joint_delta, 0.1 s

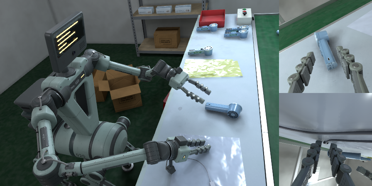R joints 86 53 -87 81 -60 33 -37, 759 -183 20, 60 65 -47, -73 68 0, 20. L joints 54 26 -39 106 -156 69 25, 731 61 73, 88 -29 -38, -35 -93 -12, 50. Torso joints 140. Camera 819 -793 745, -34 73 -59, 94 32 -15

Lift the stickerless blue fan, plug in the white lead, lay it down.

R501499499497499505500501 L490498496491491484500497
